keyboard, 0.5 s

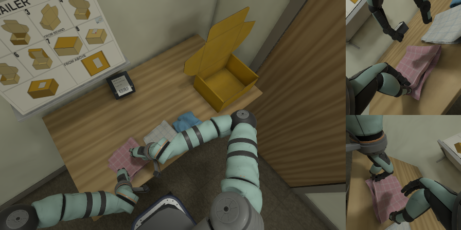R -112 785 162, 0 100 0, -96 -1 27, 53, tips 13 7 104, 18 72 105, 4 72 105. L -183 860 88, -2 100 3, 50 3 -87, 0, tips 13 -31 105, 18 -42 105, 3 -39 106. Base. Camera 897, 3 91 42, 100 -3 0

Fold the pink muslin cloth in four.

L> d10 r3 s11 i5 q5 j3
